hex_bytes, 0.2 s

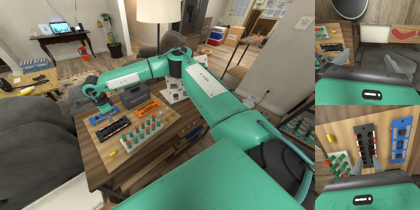R -268 475 373, 0 100 -1, -67 1 74, 32. L -471 232 67, 0 100 0, -89 0 -46, 110. Base. Head -28 45. Camera 598, 0 71 71, 100 0 0

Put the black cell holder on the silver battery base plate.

80680E8508027FF826B58800800800800800800000800800800800800
